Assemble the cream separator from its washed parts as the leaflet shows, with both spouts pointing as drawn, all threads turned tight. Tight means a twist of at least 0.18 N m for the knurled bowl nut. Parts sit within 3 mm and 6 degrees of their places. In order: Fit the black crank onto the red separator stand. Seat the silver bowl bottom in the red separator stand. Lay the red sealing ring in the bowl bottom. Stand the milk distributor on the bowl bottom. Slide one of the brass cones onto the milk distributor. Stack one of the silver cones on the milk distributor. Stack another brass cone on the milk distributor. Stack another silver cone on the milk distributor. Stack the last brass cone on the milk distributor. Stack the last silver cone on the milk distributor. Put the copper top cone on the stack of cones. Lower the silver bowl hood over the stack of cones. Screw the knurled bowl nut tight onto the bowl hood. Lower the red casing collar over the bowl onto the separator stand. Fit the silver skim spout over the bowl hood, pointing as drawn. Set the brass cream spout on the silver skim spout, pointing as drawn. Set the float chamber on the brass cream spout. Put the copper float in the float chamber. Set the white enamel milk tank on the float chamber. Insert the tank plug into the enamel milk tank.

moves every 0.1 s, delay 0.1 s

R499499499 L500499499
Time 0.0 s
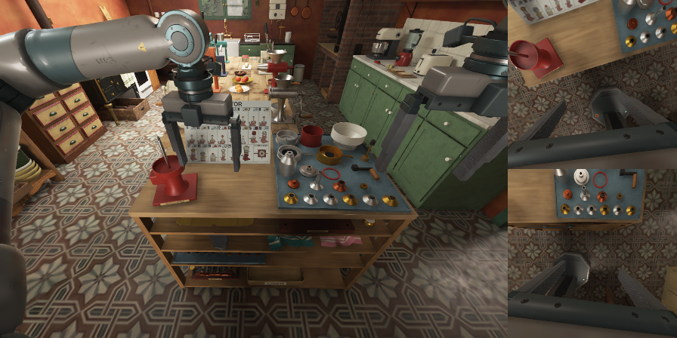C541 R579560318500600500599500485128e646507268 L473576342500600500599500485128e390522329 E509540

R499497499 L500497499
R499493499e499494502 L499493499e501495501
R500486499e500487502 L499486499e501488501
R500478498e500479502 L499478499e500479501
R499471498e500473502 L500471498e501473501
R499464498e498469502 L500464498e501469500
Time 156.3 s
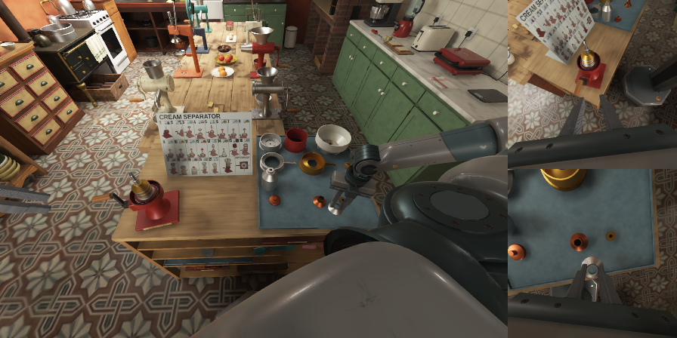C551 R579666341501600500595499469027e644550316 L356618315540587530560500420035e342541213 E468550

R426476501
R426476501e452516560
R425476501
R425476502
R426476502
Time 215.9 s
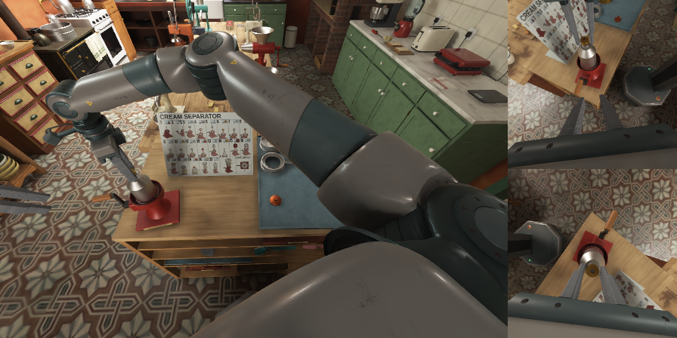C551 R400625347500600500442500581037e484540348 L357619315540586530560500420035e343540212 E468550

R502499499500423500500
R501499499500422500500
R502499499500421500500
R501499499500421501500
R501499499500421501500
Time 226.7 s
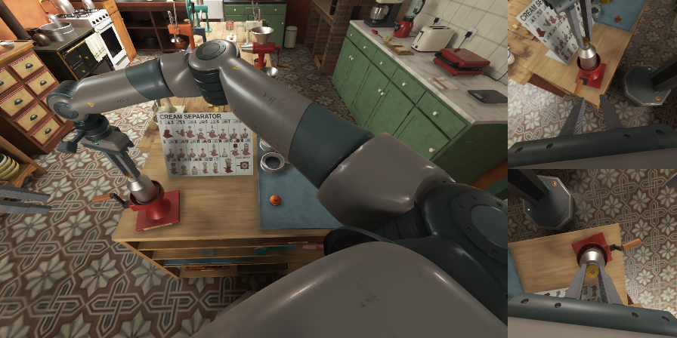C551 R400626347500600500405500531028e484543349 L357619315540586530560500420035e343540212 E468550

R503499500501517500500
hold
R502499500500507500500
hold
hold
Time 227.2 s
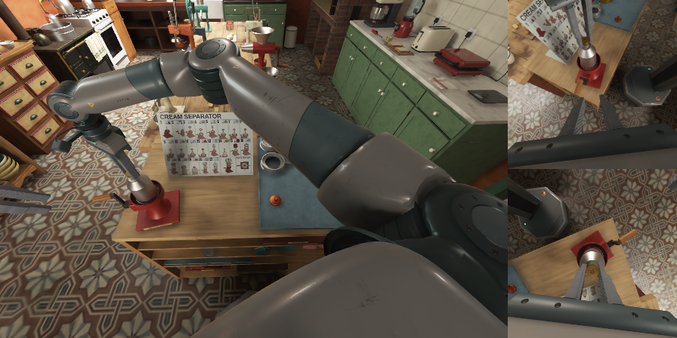C551 R400626347500600500412500548028e485543349 L357619315540586530560500420035e343540212 E468550

hold
R502499500500501500516
hold
hold
hold
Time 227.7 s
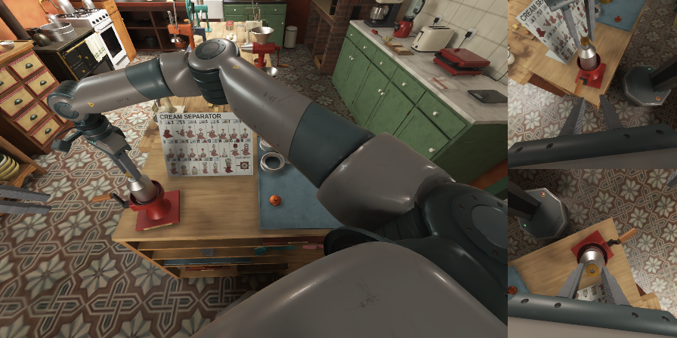C551 R400626347500600500413500549044e484543349 L357619315540586530560500420035e343540212 E468550

R502496498
R503486499
R507474501500500500540
R520471506501500500540
R535475512501500500540
R552489519501500500540
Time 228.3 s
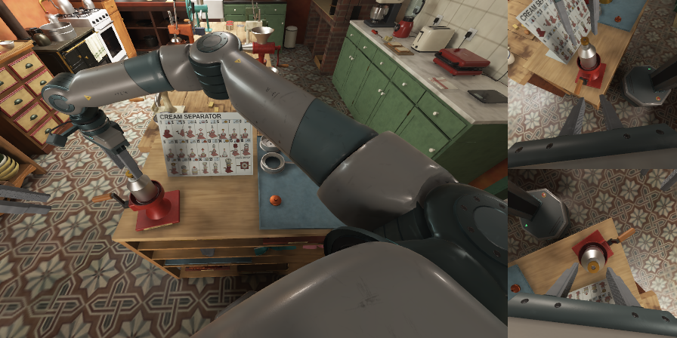C551 R401621347500600500413500549083e486540350 L357619315540586530560500420035e343540212 E468550

R563501524500500500536
R570511527500500499500
R573515528e561500529
R574516527501500499500
R574516527
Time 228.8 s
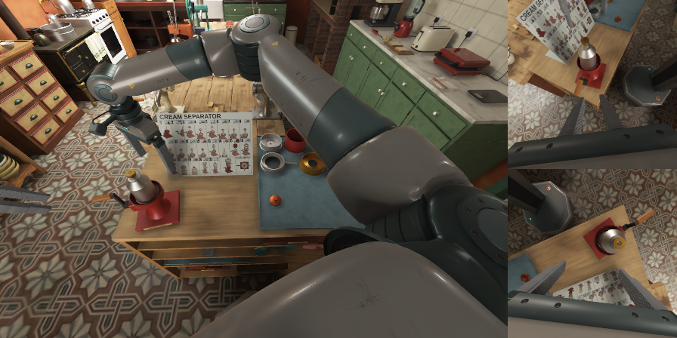C551 R426621357500600502413499549128e512536364 L357619315540586530560500420035e343540211 E468550

R574516526501499499500
R574517527
R574517527
R574518528501500499500
R574517528501500499500
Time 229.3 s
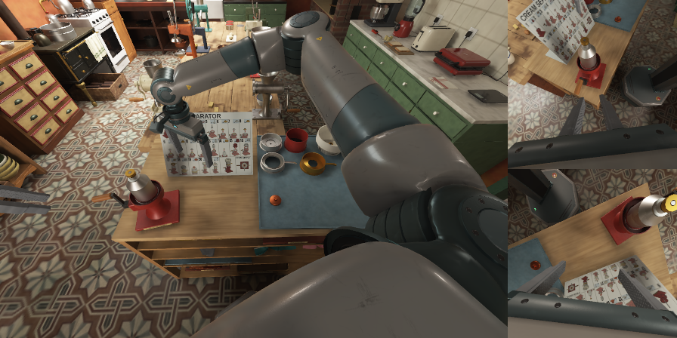C551 R450627367501600503413499549128e533537370 L357618315540586530560500420035e343540211 E468550

R574517527e563506503
R574517527501500499500e563506500
R574517527
R574517528501500499500
R573517528501500499500
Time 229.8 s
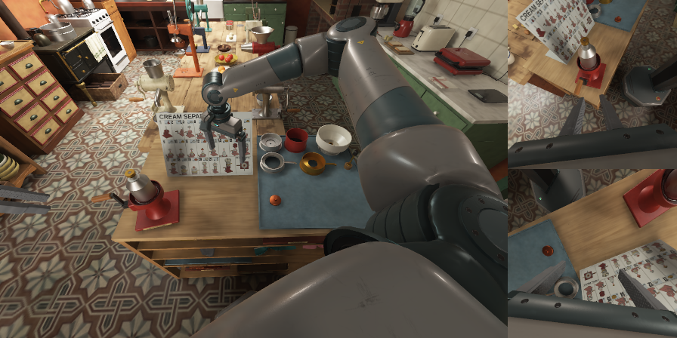C551 R481634379501600504413499549128e564540371 L357618315540586530560500420035e342540211 E468550

R573517529
R572517530501500499500e555509487
R571517534e550508486
R569517537502499499500
R566517541
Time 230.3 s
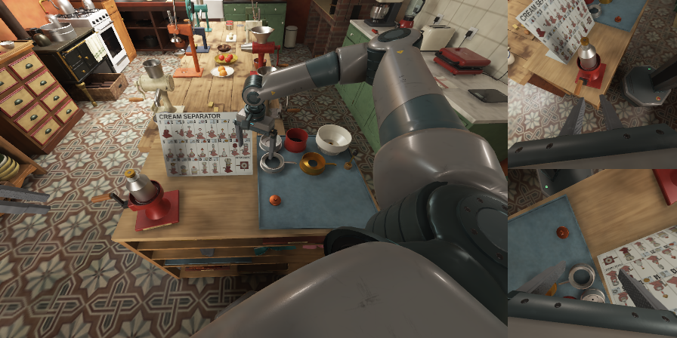C551 R505641390502600505412499548128e582543367 L357618315540586530560500420035e342540211 E468550

R563517545
R560517549502500499500
R557517552e514510494
R554516555502500499500e505508498
R551516558
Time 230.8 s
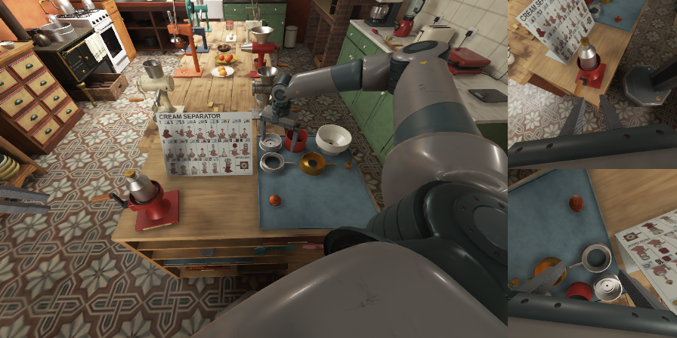C551 R529648408503600506412499548128e595548362 L357618315540586530560500420035e342540212 E468550

R548516561502500499500
R546515563502500499500
R545516563
R543516562502500499500
R537519554
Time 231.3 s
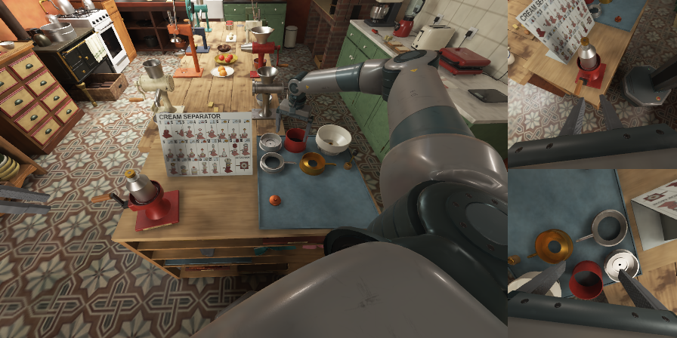C551 R548654432504600507412500548128e592553363 L357618315540587530560500420035e342540212 E468550

R530523544
R519522528502500499500
R510519515
R504513506
R502508501
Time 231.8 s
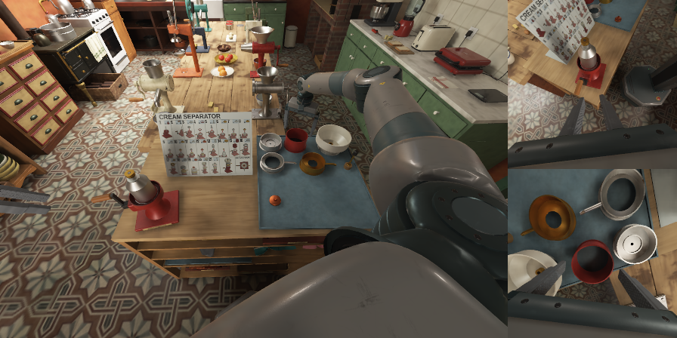C551 R559663448504600508412500548128e580564367 L357618315540587530560500420035e342540211 E468550

hold
hold
hold
hold
hold
hold
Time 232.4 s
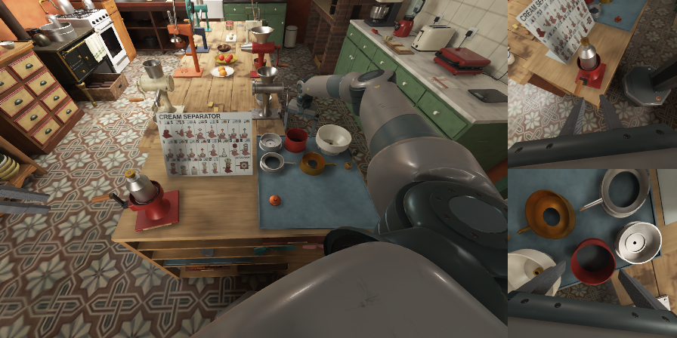C551 R559665449505599509412500548128e579564367 L357618315540586530560500420035e342540211 E468550

R499498498
R498498498
hold
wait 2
R500498498
hold
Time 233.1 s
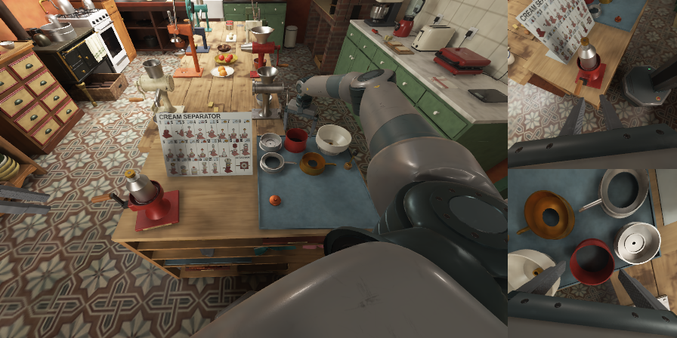C551 R558665448505599509412500548128e579564367 L357618315540587530560500420035e342540211 E468550

hold
R501507497
R500516496
R500526496
R500530497
R501527498
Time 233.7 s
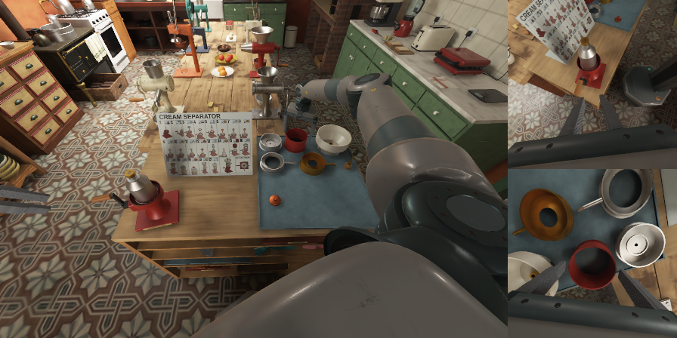C551 R559670448505599509412500547128e578567367 L357618315540587530560500420035e342540211 E468550

R500520498
R500512498
R500506498
hold
hold
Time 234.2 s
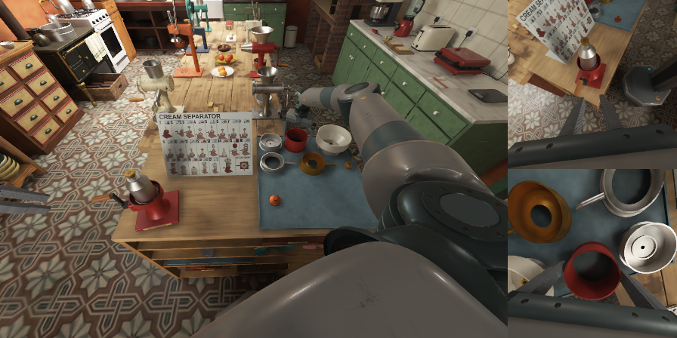C551 R559677448505599509412500548128e575573367 L357618315540587530560500420035e342540211 E468550

hold
R501499498500500500460
R501499498500500500460
R501498498500500500460
R500498498500500500490
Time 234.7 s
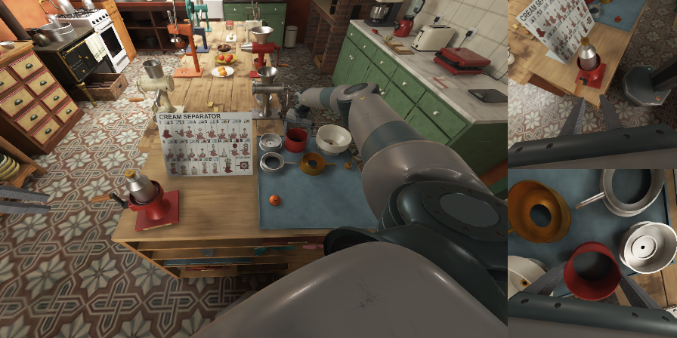C551 R559677448505599509412500547115e574573367 L357618315540586530560500420035e342540211 E468550

R500496498500500500490
R500485498500500500490
R500470498
R498450496
R494435492
R486428484e528452497
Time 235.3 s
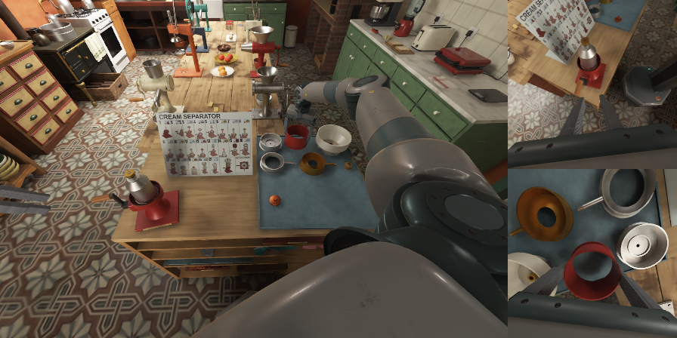C551 R558666447505599509412500547115e580564366 L357618314540587530560500420035e342540211 E468550

R477430475e526451495
R468438465500501500500
R460446458500502500500
R455453453
R452458451499502500500
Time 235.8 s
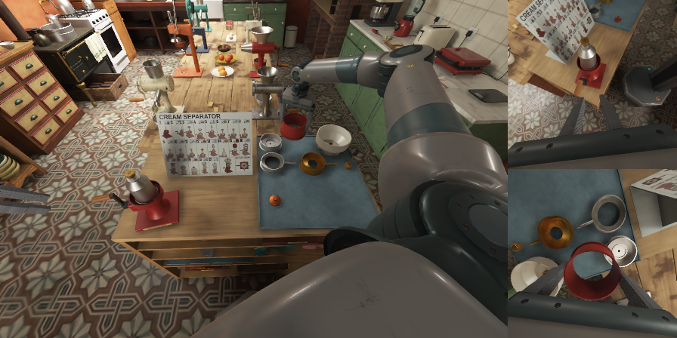C551 R546643436505599510413500549115e591548364 L357618315540586530560500420035e342540211 E468550

R450460450
R448462450499502501500
R446464450
R444466451500502500500e481481506
R442469452500502500500e474479508
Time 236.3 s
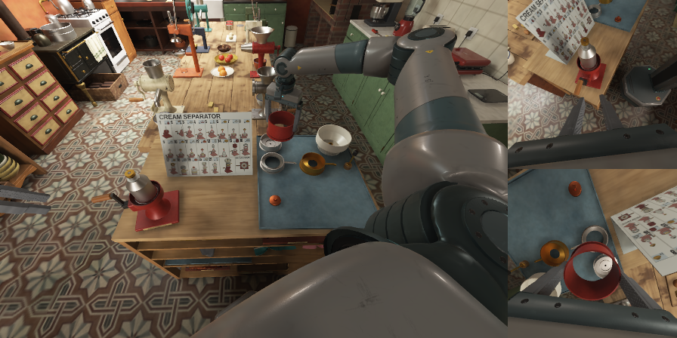C551 R529630419505599510414499551115e592542363 L357618315540586530560500420035e342540211 E468550

R440472453500502500500
R438475454499502500500
R436477456499502500500
R435480458499502500500
R434482459500502500500e446486511
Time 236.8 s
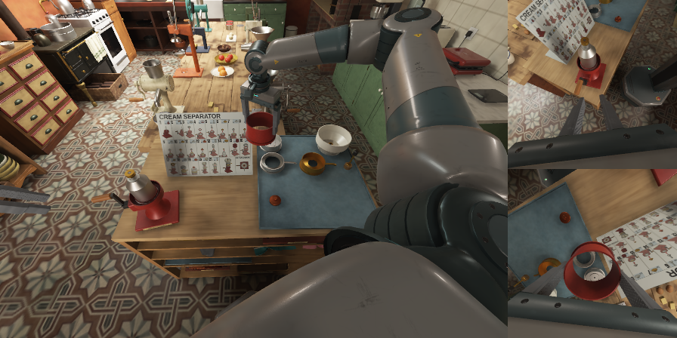C551 R505621402506599509415500553115e581534366 L357618315540587530560500420035e342540211 E468550

R433484461500502501500e441488510
R432486462500502500500e437489508
R431488463e436489505
R431488463500502501500
R431488463500502501500
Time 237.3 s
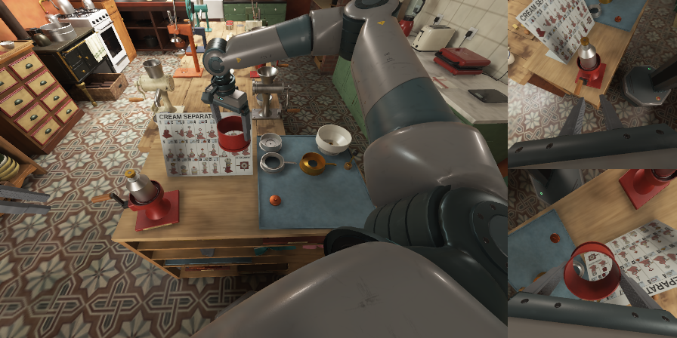C551 R479615388506599509417500555115e560529370 L357618315540587530560500420035e342540211 E468550

R431488463
R431489463500502500500
R431489463
R431489463500502500500
R432489464500502501500e428495482
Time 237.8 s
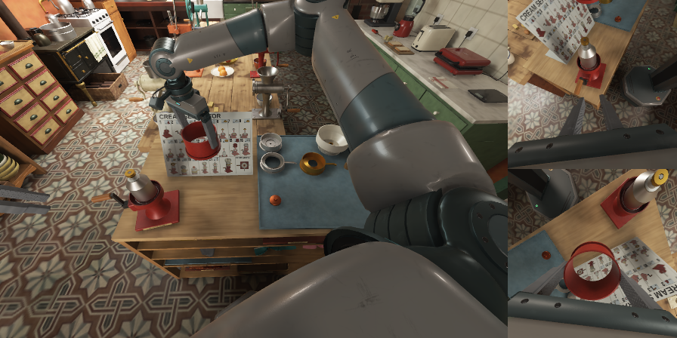C551 R450611373507599509418500558115e529526367 L357618315540586530560500420035e343540211 E468550

R432489464500502501500e430497479
R432489464500502501500
R432488463
R432489463500502501500
R432488464
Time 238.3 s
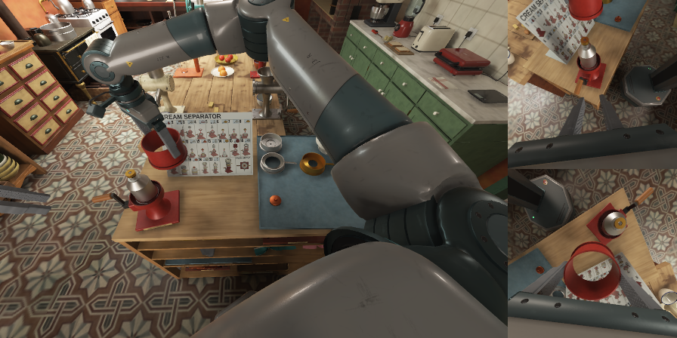C551 R423608359507599508420501560115e503526358 L357619315540586530560500420035e343540211 E468550

R434490465501502501500
R442496468
R453504474501501501500
R469510482
R484512490
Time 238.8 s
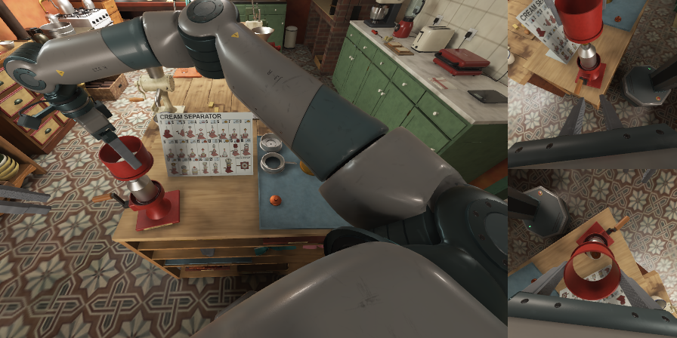C551 R403607348507599508421500561115e485528347 L357619315540586530560500420035e343540212 E468550

R494510496
R499506499
hold
hold
hold
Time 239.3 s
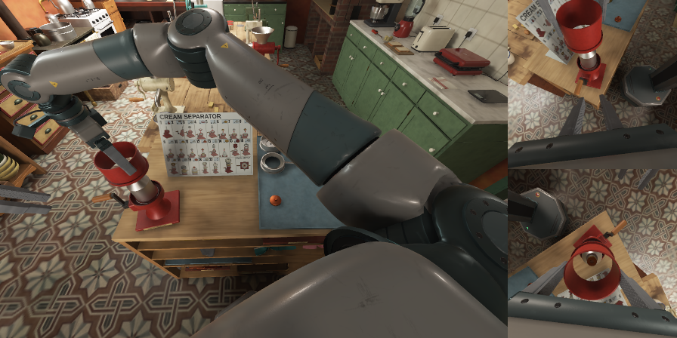C551 R399611347506599509421499561115e480531343 L357619315540586530560500420035e343540212 E468550

hold
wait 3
R503498500
R504498500
R505498501
hold
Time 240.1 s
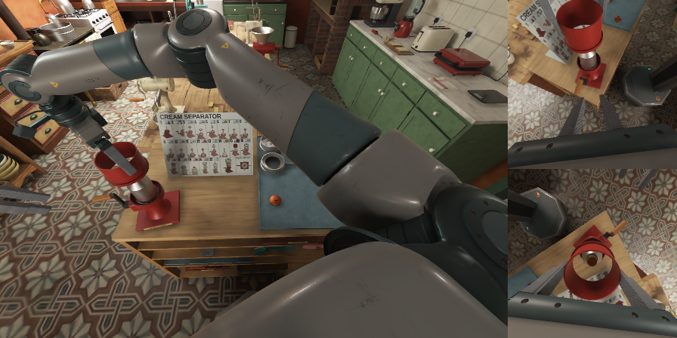C551 R399611347506599509421500561115e480531344 L357619315540586530560500420035e343540212 E468550

hold
hold
hold
R502511499
R502525498
R502543498
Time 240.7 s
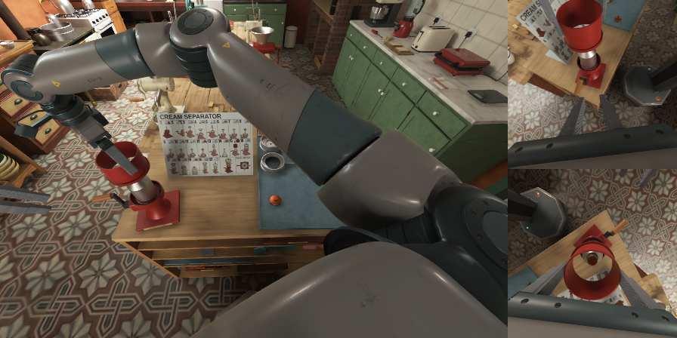C551 R400612347506599509421499562115e481533344 L357619315540586530560500420035e343540212 E468550

R502554498
R502561499
R502561499
R502552499
R502539499
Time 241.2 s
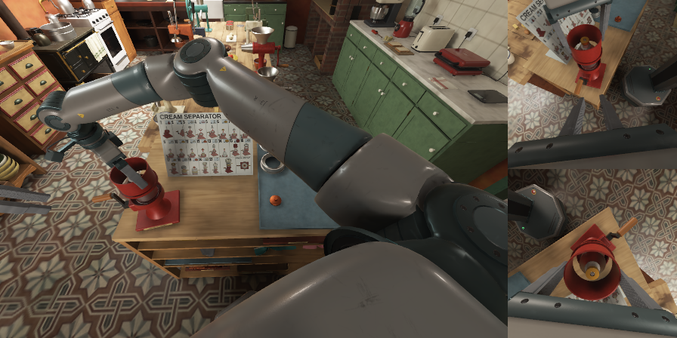C551 R400631347506599509421500562115e479543344 L357619315540586530560500420035e343540212 E468550

R502527499
R503518500
R502512499
R502506499
R502503500
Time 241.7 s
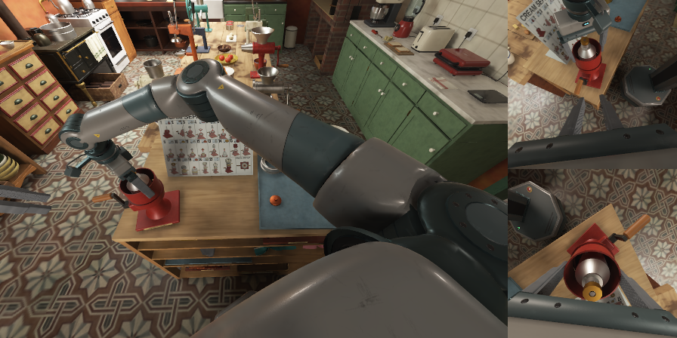C551 R400643347506599508421499561115e478551344 L357619315540586530560500420035e343540212 E468550

hold
hold
hold
R503499500500500500513
hold
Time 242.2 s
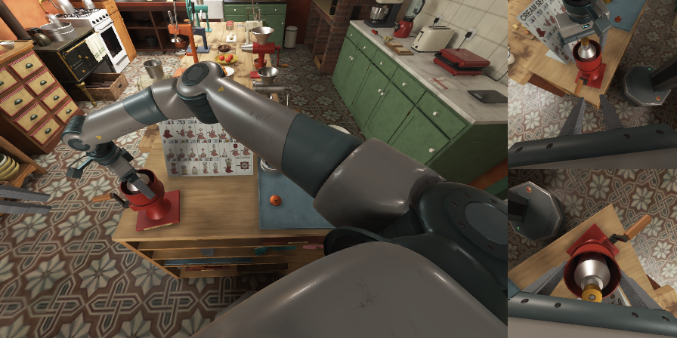C551 R400645347506599508421500561116e478552344 L357619315540586530560500420035e343540212 E468550

hold
hold
R501492499
R501479499
R502460499
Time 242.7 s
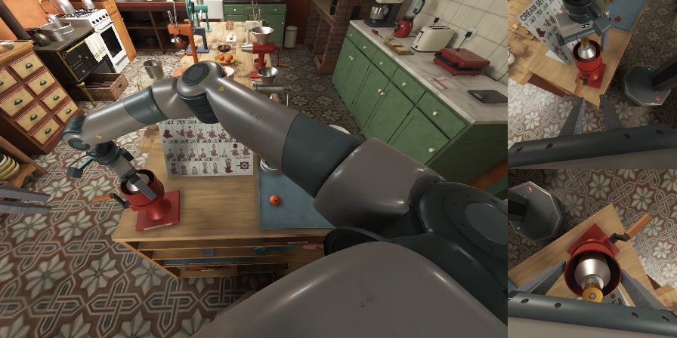C551 R400643347506599508421500561128e478551344 L357619315540586530560500420035e343540212 E468550

R503443500
R510439503500499500500
R521447509500495499500
R536466517499491499500
R551488525498486499500
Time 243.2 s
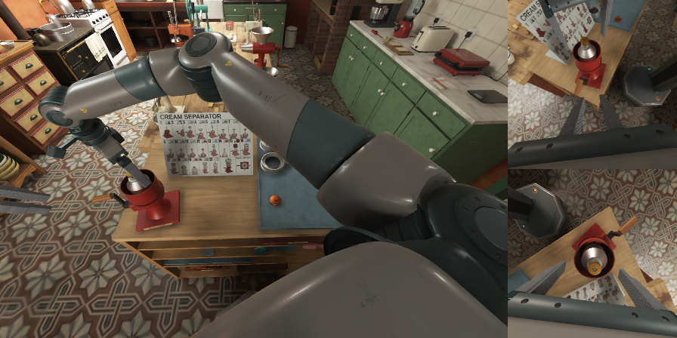C551 R403625348506599509420500559128e482540347 L357619315540586530560500420035e343540212 E468550

R562504531497484500500
R567513533497482500500e559500536
R569516534497482500500e563504534
R570517533498481499500e561505529
R570517533498481499500
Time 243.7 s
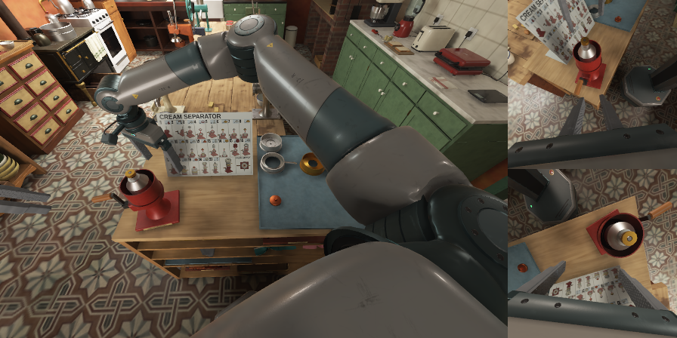C551 R428627362504600507408501538128e507537362 L357619315540586530560500420035e343540211 E468550

R570518533498481499500
R570518534498481500500
R570519534497481500500
R570519534497481500500
R570519534498481500500
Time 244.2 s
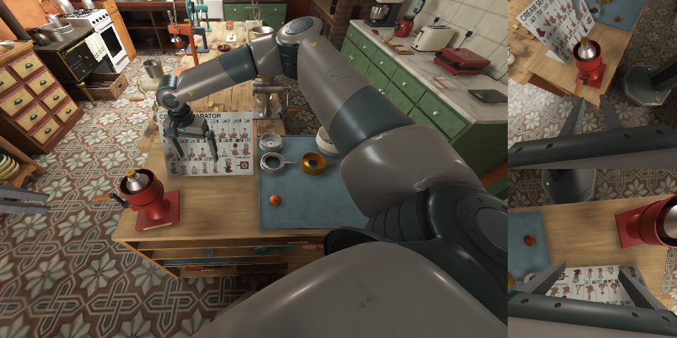C551 R451633374503600505401502516128e528539369 L357618315540586530560500420035e343540211 E468550

R570518534498481500500e560510506
R569518534499481500500
R569518534498482500500
R569518534498482500500
R570518534498481500500
